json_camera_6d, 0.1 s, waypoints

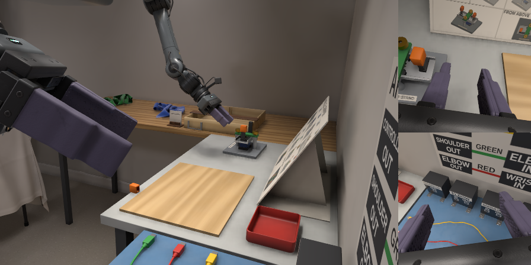R -74 4 279, 82 53 24, 15 20 -97, 94. L 106 -44 1197, 68 71 -16, -45 24 -86, 40. Base. Camera 1263, 3 -96 -28
{"right": {"position": [-0.074, 0.004, 0.279], "rotation": [0.557, -0.826, -0.081, 0.153, 0.198, -0.968], "gripper": 0.094}, "left": {"position": [0.106, -0.044, 1.197], "rotation": [0.576, -0.661, -0.482, -0.450, 0.236, -0.861], "gripper": 0.040}, "base": [0.000, 0.000, 0.000]}

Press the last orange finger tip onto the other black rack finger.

{"right": {"position": [-0.074, 0.005, 0.279], "rotation": [0.557, -0.826, -0.081, 0.153, 0.198, -0.968], "gripper": 0.094}, "left": {"position": [0.067, -0.028, 1.164], "rotation": [0.575, -0.665, -0.476, -0.445, 0.234, -0.864], "gripper": 0.040}, "base": [0.000, 0.000, 0.000]}
